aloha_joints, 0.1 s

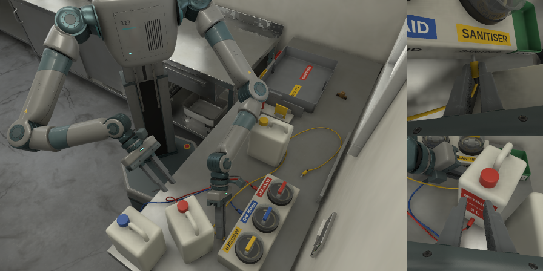R joints 49 38 -62 121 -149 66 41, 655 -78 1032, 65 40 -64, 53 -85 1, 28. L joints 53 20 -74 74 -157 45 113, 816 57 863, 69 -24 -69, 45 -61 66, 12. Torso joints 832. Base. Camera 1197 -150 1899, -62 23 -75, 35 94 0
[0.930, 0.355, -1.296, 1.290, -2.732, 0.787, 1.966, 0.10, 0.861, 0.670, -1.085, 2.108, -2.605, 1.153, 0.720, 0.22, 0.832, 0.000, 0.000, 0.000]

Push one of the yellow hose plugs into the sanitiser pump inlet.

[0.934, 0.353, -1.296, 1.270, -2.737, 0.775, 1.959, 0.00, 0.861, 0.669, -1.085, 2.107, -2.604, 1.152, 0.719, 0.22, 0.832, 0.000, 0.000, 0.000]
